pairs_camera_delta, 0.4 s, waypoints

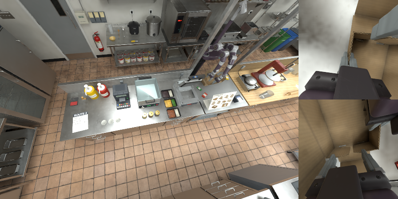R 1113 -393 1880, -6 43 90, 25 88 -40, 81. L 1204 -310 1893, -42 50 76, -26 -87 42, 7. Base. Camera 1540, 6 -43 -90

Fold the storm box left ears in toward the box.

R: position x=+3 y=+14 z=+6 rotation rx=-0.9 ry=+0.1 rz=+0.0 grip=-7 | L: position x=-2 y=-1 z=+9 rotation rx=+0.6 ry=+0.3 rz=+1.0 grip=-7 | base forward=+0 left=+0 turn_left=+0.0
